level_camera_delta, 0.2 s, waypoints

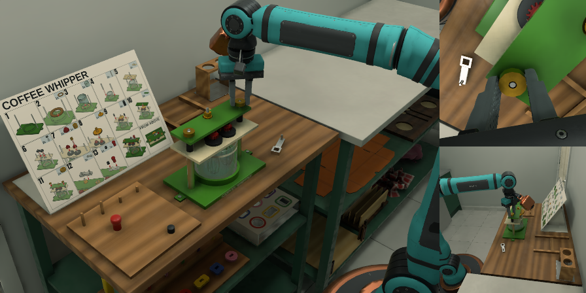R 55 649 1137, 0 100 -1, -99 0 -14, 29. Base. Camera 847, 0 58 82, 100 0 0

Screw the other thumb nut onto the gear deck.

R500501500500622500490 B501500500
